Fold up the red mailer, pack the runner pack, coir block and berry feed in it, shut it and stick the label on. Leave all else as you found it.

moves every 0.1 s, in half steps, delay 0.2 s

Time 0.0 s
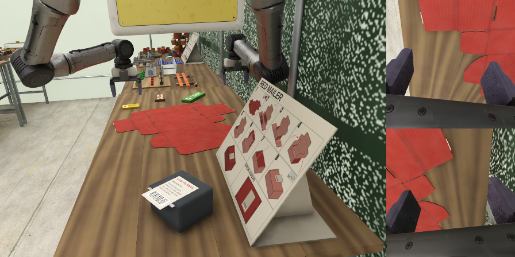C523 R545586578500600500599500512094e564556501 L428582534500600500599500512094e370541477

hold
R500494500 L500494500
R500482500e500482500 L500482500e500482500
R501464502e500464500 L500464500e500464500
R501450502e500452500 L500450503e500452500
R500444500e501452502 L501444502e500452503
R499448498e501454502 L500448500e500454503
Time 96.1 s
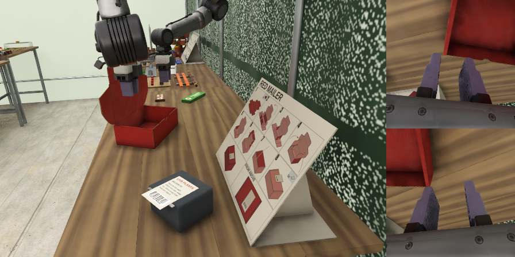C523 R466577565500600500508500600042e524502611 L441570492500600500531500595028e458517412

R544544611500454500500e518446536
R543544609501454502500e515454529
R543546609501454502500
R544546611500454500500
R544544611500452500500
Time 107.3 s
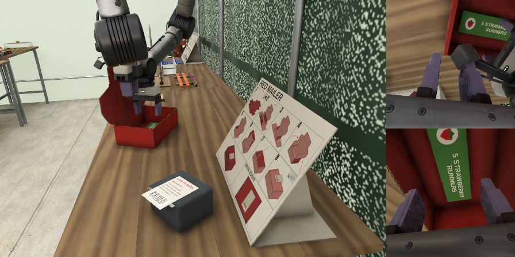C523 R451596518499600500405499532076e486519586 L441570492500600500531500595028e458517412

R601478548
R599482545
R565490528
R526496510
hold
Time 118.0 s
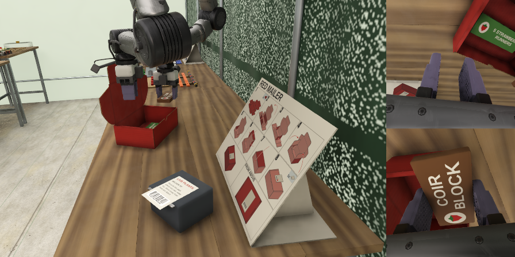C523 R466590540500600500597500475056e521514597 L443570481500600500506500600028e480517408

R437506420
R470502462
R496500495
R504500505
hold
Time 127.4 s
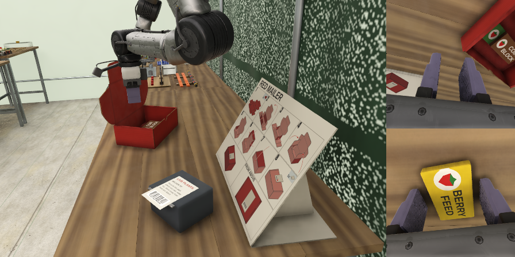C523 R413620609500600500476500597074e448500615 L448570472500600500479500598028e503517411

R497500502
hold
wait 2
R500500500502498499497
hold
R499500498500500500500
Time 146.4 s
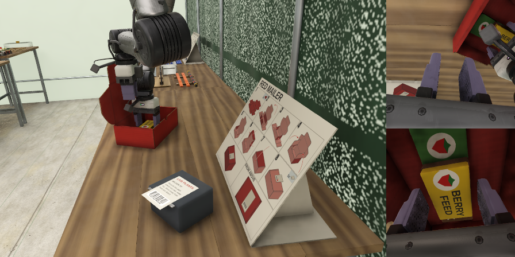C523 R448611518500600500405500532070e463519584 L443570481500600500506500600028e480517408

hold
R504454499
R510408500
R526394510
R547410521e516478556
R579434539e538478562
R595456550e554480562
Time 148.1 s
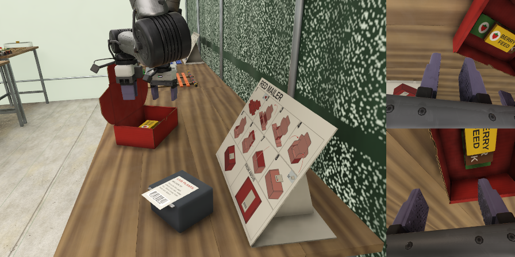C523 R467586527500600500405500531070e472512603 L443570481500600500505500600028e480517408

B500500561
B500500569
B500500572
B500500570
B500500563
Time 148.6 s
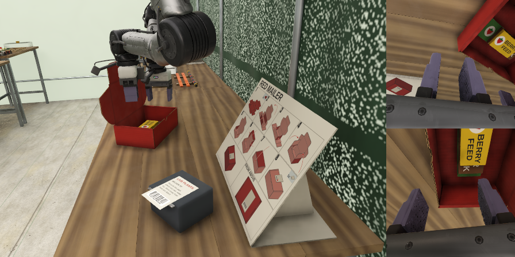C523 R462586524500600500401500517070e453512600 L445570476500600500491500600028e495517410

B500500552
B500500537
R500500500 B500500520
hold
hold
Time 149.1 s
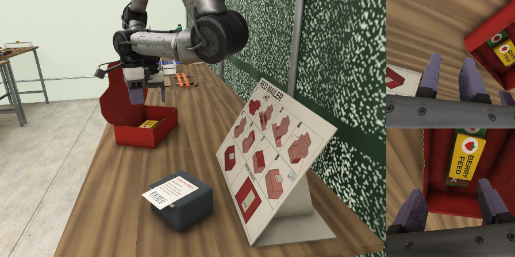C523 R456586519500600500400500495070e432512592 L450570468500600500469500595028e512517415

R502498503500496503460 L497500502500506500503 B500500500
R522484518503472513500 L485496510501530502500
R541468536504446525500 L468492518504558505500
R551460546505432532500e513496520 L459490522505574506500
R553458548503430533500e541500536 L457490523505578506500
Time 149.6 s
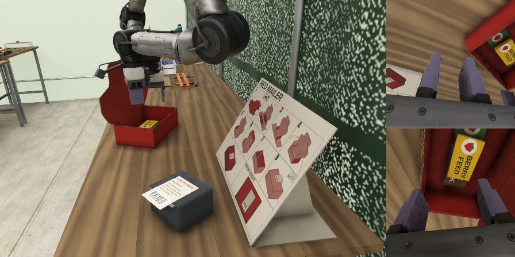C523 R456585520497600501401497485064e431512592 L450570469499600501474499597028e511518414

R556458545503430533500e565500550 L460490524505578506500
R556458545505430532500e576494557 L462490523505578506500
R553460545504430535500e575486563 L460490524504578505500
R544462547504430535500e570474567 L457490523504578505500
R517472550504430535500e552454576 L459490522505578503500
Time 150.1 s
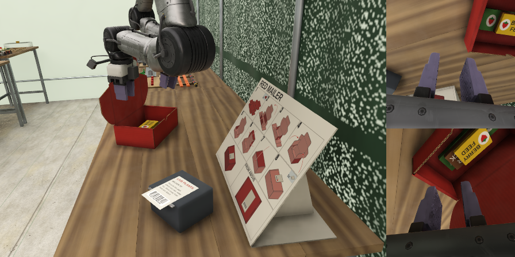C523 R470574532470595493433474431030e442511602 L439567474496600506541496591031e490523406

R485484555504430535500e536432584 L459488522507578505500
R461494561504430535500e524416588 L457488523505576506500
R453498563503430533500e521406585 L459490525505576506500
R447500562503430533500e522402577 L460490524505578506500
R447500562503428533500e526404566 L459488522505578506500
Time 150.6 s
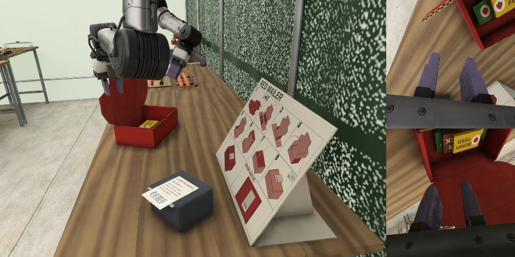C523 R472568545453584472495466406030e454497622 L429564480498599513590497543031e467524401

R447500562503428533500e521412552 L459490522504578505500
R447500562503430533500e504422540 L463490521505572503500
R446498560503430533500e499434528 L476494514504546502500
R449500561503430533500e499440524 L491498505501518502500
R454500561505432532500e492452516
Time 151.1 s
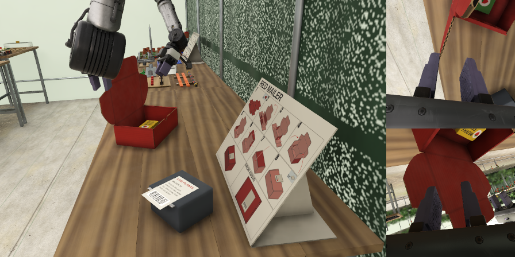C523 R459568561456571445561478423030e459474638 L418562486503599517597501476031e445520401

R455502559506436531500e476464509
R467500539503456520500
hold
hold
hold
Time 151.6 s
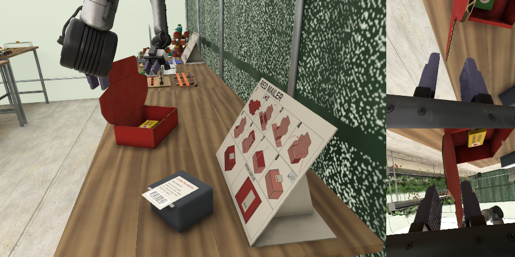C523 R447568576474565428594501467030e455463641 L417561487503599517595502468031e442520402

R499500498
hold
L500498500
L500496500
hold
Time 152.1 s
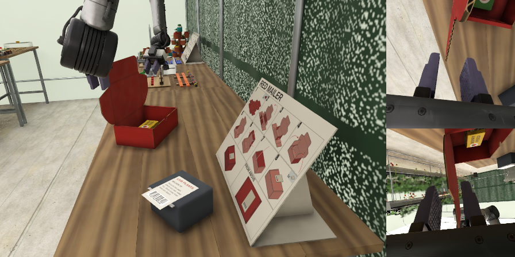C523 R447568576475564428595501468030e455463641 L417561487504599517595502469031e443520402

hold
hold
R494516482 L502526506
R486534463 L503552513500500497500
R483544452499500498500 L504566515
R482540458500500497500 L501562512499500498500
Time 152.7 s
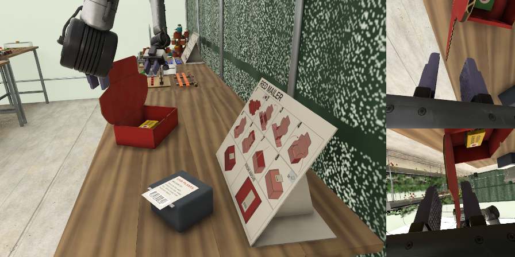C523 R447569575475564428595501468030e454464641 L417563487503599517595502469031e443520402

R489526476500500497500 L502540509499500498500
R495510491
hold
R500498500
L499500498
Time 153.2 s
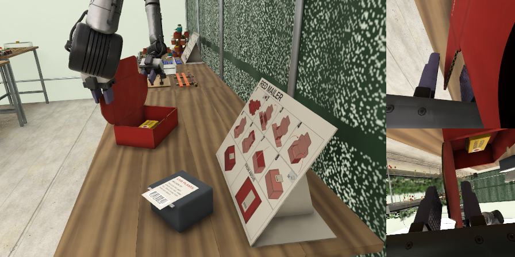C523 R443577567476565427595500468030e450474636 L418575490506598516595500469031e444522406

hold
R500500500500500500470 L500500500500500500469
hold
hold
hold
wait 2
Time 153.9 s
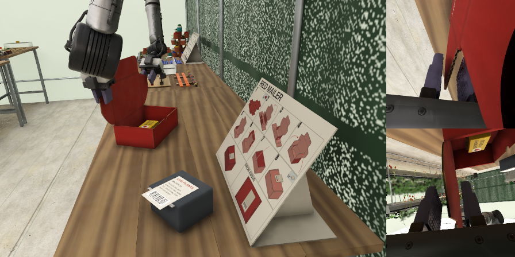C523 R443577567476565427595500468030e450474636 L418575490506599516595500469018e444522406

L500500500
hold
hold
hold
R512500493498526501500 L510500497500474500500
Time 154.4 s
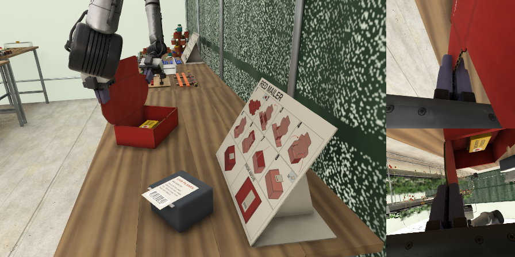C523 R443577567476565428595500468003e450474636 L418575490506599516595500469002e444522406

R523500487498552501500 L520500497500448500500
R535500480497570500500 L534500498500430500500
R529500475497576500500e545546483 L531500501500424500500
R522500470497578500500e536558472 L528500506500422500500
R521500468500574500500e536564464 L529502511500424500500
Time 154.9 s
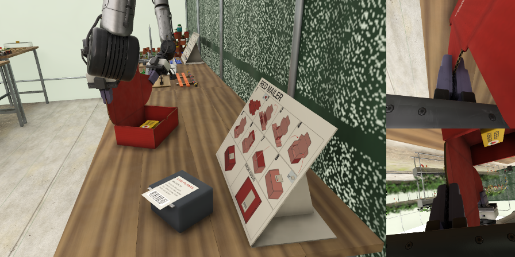C523 R448577564451564441577500436002e459478636 L422574489499599517600500505002e453524406

R517500466500574500500e538570458 L528500516500424500500
R513500464498576501500e540574448 L526500517500422500500
R507500461500576500500e540576441 L525500521500424500500
R505500461500574500500e539574433 L523500523500426500500
R497500461498574501500e537572428 L518500526500424500500
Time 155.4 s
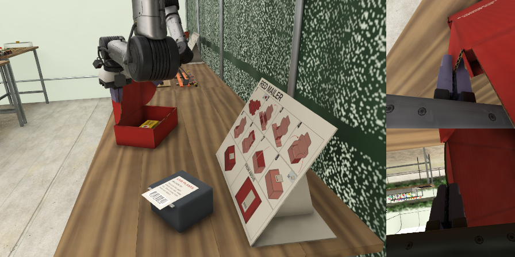C523 R452577557425564485520500402003e469494627 L429574492488598513574500567002e473528414

R496500462498574501500e537568420 L515502526501424502500
R505508471501554514500 L521508517507446512500
R522518480509524531500 L530516499512476531500
R533526487513504543500 L539524487515496542500
R533530487515500544500e549532433 L537528486515500544500
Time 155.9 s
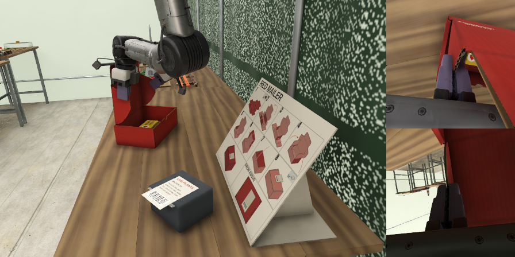C523 R453578549425559529464500407002e479511608 L433575497477597506527500596002e491528429

R527532489513502543500e563528428 L531530488515500544500
R528534491513502543500e567526420 L533534490515500542500
R527538492513502543500e556526410 L531536491515500542500
R522538493515502542500e543526400 L527538492515500542500
R515526496511500530500e526516423 L519528495509502528500
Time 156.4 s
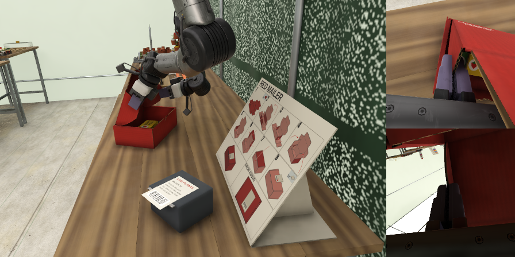C523 R461586546409522534465497407002e492519591 L442583494441579518527498596002e505522417

L510512497
R500500503 L501504502500500500500
L501502502
hold
L502502499500500500528
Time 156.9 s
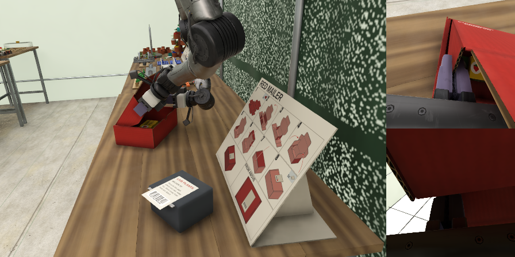C523 R463590545406504535465497406002e498523576 L445587493429567523528497596002e510519417

hold
hold
hold
hold
hold
hold
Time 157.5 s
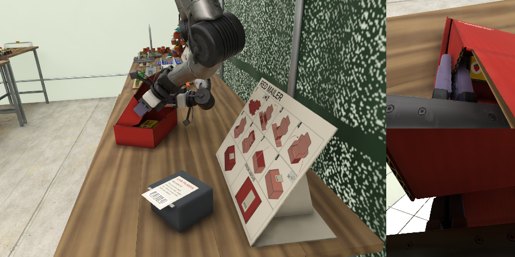C523 R463590545406504535465497406002e498523576 L445587493429567523528497596009e510519417

hold
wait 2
L500498500
L515484496
L535466490
L552456485
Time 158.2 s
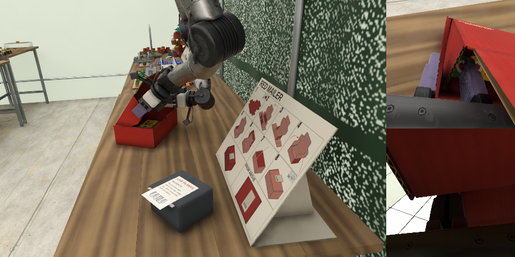C523 R463590545406504535465497406002e498522577 L445587493429567523528497596030e510519417

L550454483
L531468488
L512486496
hold
hold
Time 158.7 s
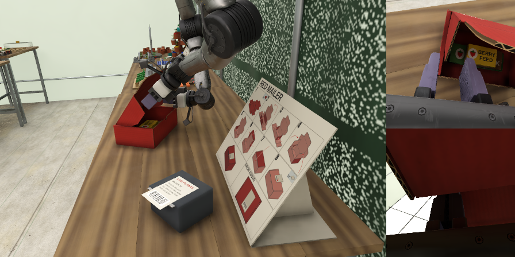C523 R463590545406504535465497406002e498522577 L456577490429567523528497596030e518513411

L485494456495510497540e480494449
L470488414488522494540e459486400
L462480403480534490540e437482381
L467474432476544489540e420486395
L472464471470556485540e399498417
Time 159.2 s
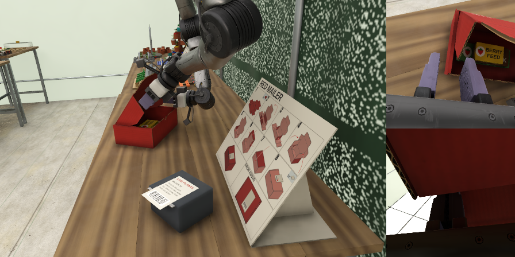C523 R464590546406504535465498406002e498523577 L454577485431569524532499595030e514512401

L475460494464566483532e383508442
L476456509461572480500e377516467
L477456510461572480500e378518487
L479456512460572481500e380522506
L481458518460572481500
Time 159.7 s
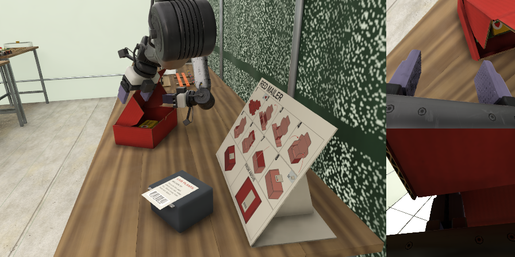C523 R463590545406505535465497406002e498523577 L446567473457585531576515563079e489512382

L484466541461572480500
L486474567461572480500
L491480589461570480500
L497482599464562483500
L511488608477540490500
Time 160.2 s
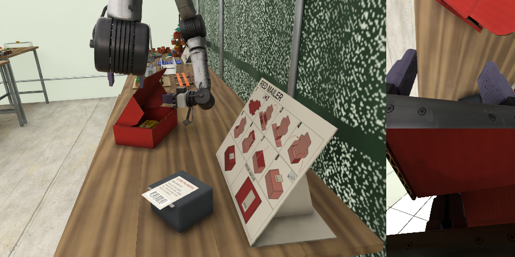C523 R463590545406505535465497406002e498523577 L442558479487597518599512506084e460520393

R500500500 L525494613
L535500615
L534504611
L525516587
L516528553
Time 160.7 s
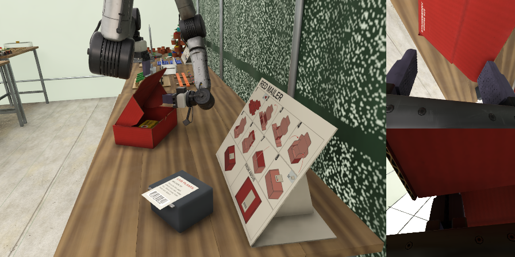C523 R463590545406504535465497406002e498523576 L445555508500600500595500468084e448527428

L518536519
L524536499
L527540492
L524544491
L519548492
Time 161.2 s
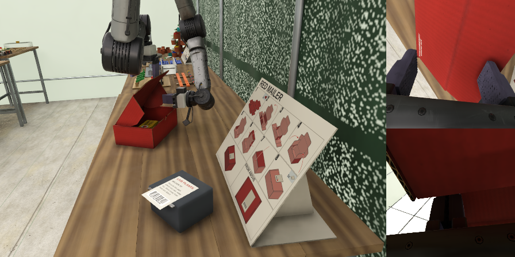C523 R463591545406504535465497406002e498523576 L450561521500600500595500468084e452528440

L515550493
L506550495500500500500
L497550500
L487548503
L480542503
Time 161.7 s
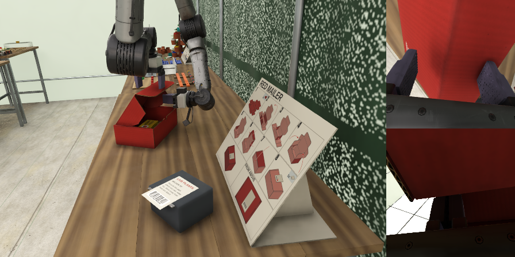C523 R463590545406503535465497406002e498523576 L455573519500600500595500469084e455529437

L482528504
hold
hold
hold
L500510497501500502509
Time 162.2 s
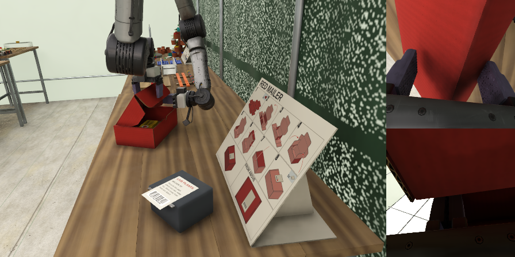C523 R463590545406504535465497406002e498523576 L452580520501600499595499469085e454529439

L502518496
L503524495
L503522495
L502514496
hold
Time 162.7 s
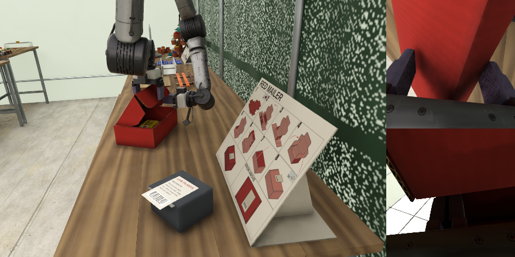C523 R463590545406504535465497406002e498523576 L452583520501600500595499469093e455529439

L499504498
hold
hold
hold
R500498500501500502523
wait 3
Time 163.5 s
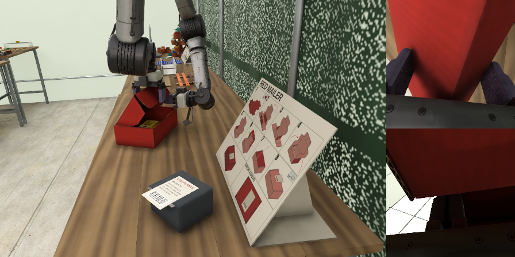C523 R463590545406505535465497406002e498523576 L453584520500600500595500469094e455529438

hold
hold
hold
hold
R516500495
R546498481e542492472
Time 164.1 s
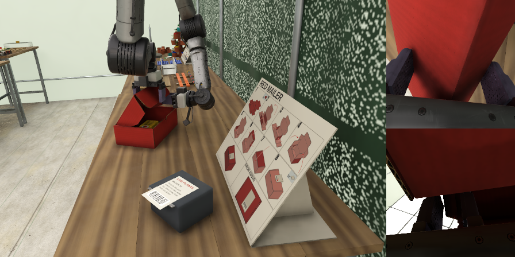C523 R463590545406504535465497406025e498523576 L453584520500600500595500469094e455529438

R573498473e564486455
R583498470e568484447
R563498476e549486456
R533498487
hold
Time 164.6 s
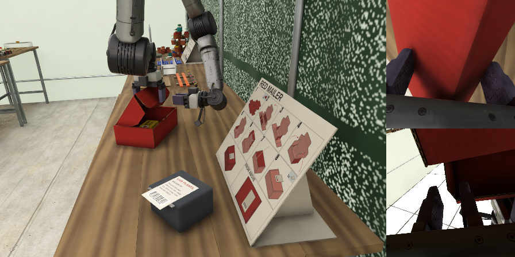C523 R477590539406504535465497406025e508520569 L453585520500600500595500469094e455529438

hold
hold
R507492512e514492512 L500512497500500500490
R515484526e527482525 L502522496500500500490
R522480534e529478533 L508530494499500498490
R520480532e528478532 L517532492
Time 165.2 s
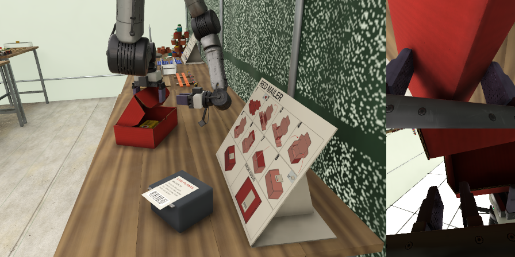C523 R480589539406504535465497406025e512519566 L453585520500600501595501469094e455529438

R520480532e529476528 L523536490497500492490
R519480531 L515530493496500495490
R510488520 L511520494498500497490
L506510495498500497495
R502500499
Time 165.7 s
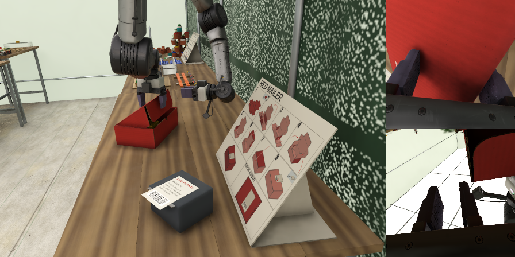C523 R485584548406504535465497406025e520513574 L455591519498600501595502469077e457529438

hold
hold
hold
hold
hold
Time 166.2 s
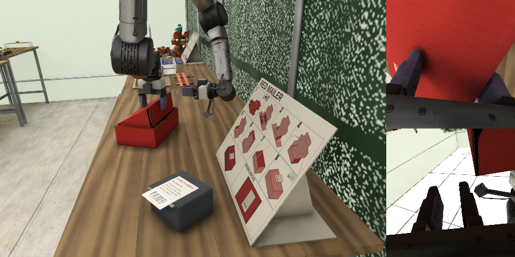C523 R486584549406504535465497406025e520513575 L456592519499600500595501469074e458529438

L505506496500502497516
L510508497
L510510497499500498500
L509510498
L512518499
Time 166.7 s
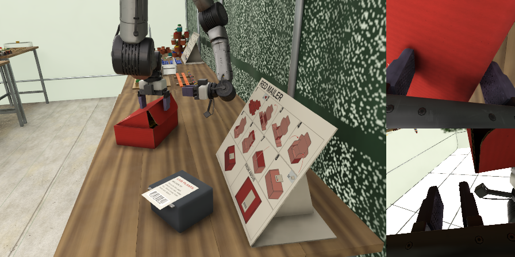C523 R486584548406504535465497406025e520513575 L457593518499600501595501468091e458529438

L510524497
L510528497
L506528498
L504524499
L503520498
